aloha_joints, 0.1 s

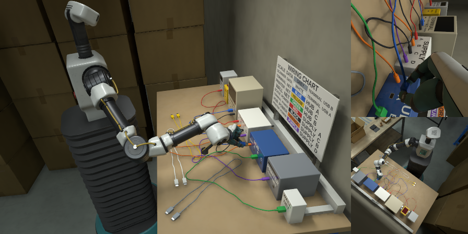R joints 13 53 89 84 -53 -97, 550 -467 935, 69 -21 -69, 29 96 0, 4, tips 18 34 124, 15 60 126, 7 45 62, -10 43 55, -22 42 50. Torso joints 370. Base. Camera 22 -1197 1658, 25 81 -53, 93 -36 -10
[0.235, 0.919, 1.556, 1.460, -0.930, -1.701, 0.04, 0.018, 0.034, 0.124, 0.015, 0.060, 0.126, 0.007, 0.045, 0.062, -0.010, 0.043, 0.055, -0.022, 0.042, 0.050, 0.370, 0.000, 0.000, 0.000]

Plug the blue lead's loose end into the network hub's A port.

[0.236, 0.918, 1.555, 1.459, -0.930, -1.702, 0.00, 0.019, 0.049, 0.119, 0.017, 0.046, 0.121, 0.007, 0.045, 0.062, -0.010, 0.043, 0.055, -0.021, 0.042, 0.051, 0.370, 0.000, 0.000, 0.000]
